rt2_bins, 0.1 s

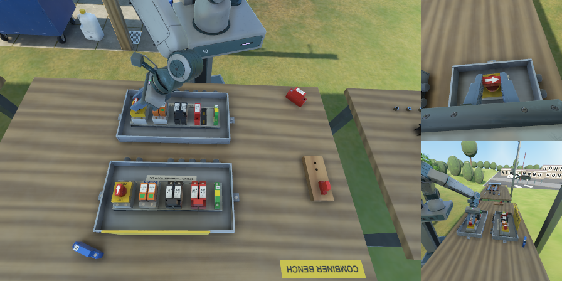R 428 -367 88, -23 -68 -69, -95 32 0, 28. Base. Camera 862 -293 606, -42 18 -89, 31 95 5

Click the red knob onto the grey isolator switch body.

0 128 128 126 128 128 128 255 128 128 128
